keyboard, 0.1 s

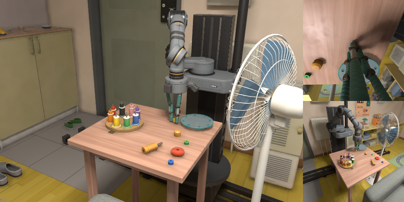R 111 528 1143, 1 100 0, -33 0 94, 19. Base. Camera 550, 0 36 93, 100 0 0

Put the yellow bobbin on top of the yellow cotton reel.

> a12 r14 s3 q1 x4
